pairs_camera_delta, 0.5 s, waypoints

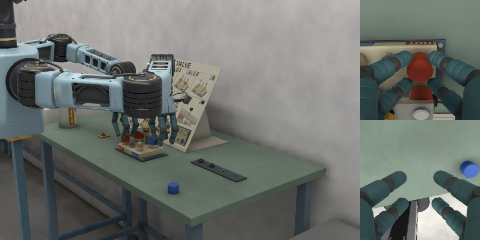R -51 54 1483, 0 96 27, 41 24 -88, 29, tips 18 -23 131, 19 23 131, -19 22 131, -19 -22 131. L -195 46 1749, 0 96 27, -60 -22 77, 17, tips 19 17 131, 19 -16 131, -19 -17 131, -19 17 131. Base. Camera 1354, -1 -96 -27

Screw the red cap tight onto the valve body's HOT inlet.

R: position x=+0 y=+0 z=+0 grip=-1 thumb thumb_x=-1 thumb_y=+1 thumb_z=-1 index index_x=+0 index_y=+0 index_z=+0 middle middle_x=+0 middle_y=+0 middle_z=+0 ring ring_x=+0 ring_y=+1 ring_z=+0 | L: position x=+0 y=+2 z=+1 rotation rx=+0.0 ry=-1.0 rz=-0.3 grip=-9 thumb thumb_x=+0 thumb_y=-4 thumb_z=+0 index index_x=+0 index_y=+5 index_z=+0 middle middle_x=+0 middle_y=+4 middle_z=+0 ring ring_x=+0 ring_y=-5 ring_z=+0 | base forward=+0 left=+0 turn_left=+0.0
